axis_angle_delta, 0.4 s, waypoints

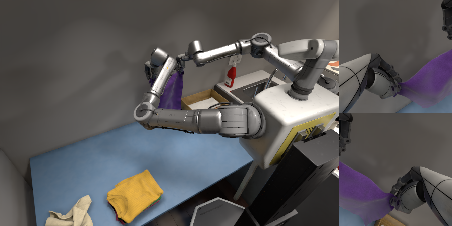R 770 110 413, 3 0 -100, 99 15 3, 2, tips 18 45 132, 25 63 135, 7 63 135, -11 59 131. L 749 307 412, 4 0 -100, -99 -10 -3, 0, tips 18 -47 133, 26 -62 136, 7 -62 136, -11 -55 132. Base. Camera -291 675 1081, 68 -33 -66, -39 -92 5

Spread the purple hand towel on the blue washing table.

right position: 0.2 -0.5 0.0; rotation: 0.82 0.07 -0.57 0.2; gripper: 0.0; thumb: 0.2 2.0 -0.9; index: -0.3 -1.5 -0.6; middle: 0.0 -0.7 -0.3; ring: 0.0 0.0 0.0
left position: 0.0 -0.4 0.2; rotation: -0.01 0.11 -0.99 0.5; thumb: 0.2 -2.0 -1.0; index: -0.4 1.5 -0.6; middle: -0.1 0.9 -0.4; ring: 0.0 0.0 0.0
